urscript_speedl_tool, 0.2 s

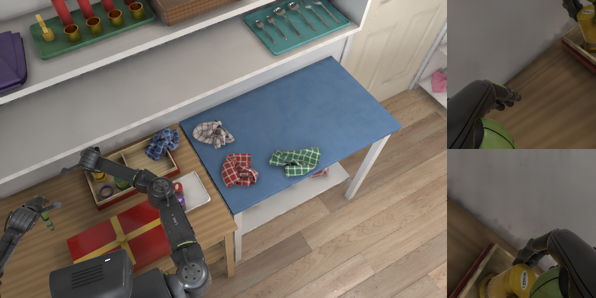R -591 1311 767, -1 100 0, -52 0 85, 35, tips 15 20 124, 24 70 126, 7 71 125, -10 43 56, -22 42 51. L -705 1269 541, 0 100 0, 44 0 -90, 96, tips 15 12 123, 21 -106 124, 4 -106 125, -13 -107 122, -28 -104 102. Base. Camera 2206, -3 84 54, 100 4 0

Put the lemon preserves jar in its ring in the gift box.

speedl(in_tool([0.001, 0.001, 0.025, 0.00, 0.00, 0.00]), a=5) # right
rq_move(201) # right
set_thumb([0.000, 0.000, 0.000]) # right
set_index([0.000, 0.000, 0.000]) # right
set_middle([0.000, 0.000, 0.000]) # right
set_ring([0.000, 0.000, 0.000]) # right
set_little([0.000, 0.000, 0.000]) # right
speedl(in_tool([0.000, 0.000, 0.000, 0.00, 0.00, 0.00]), a=5) # left
rq_move(0) # left
set_thumb([0.000, 0.000, 0.000]) # left
set_index([0.000, 0.000, 0.000]) # left
set_middle([0.000, 0.000, 0.000]) # left
set_ring([0.000, 0.000, 0.000]) # left
set_little([0.000, 0.000, 0.000]) # left
set_base([0.000, 0.000, 0.00])
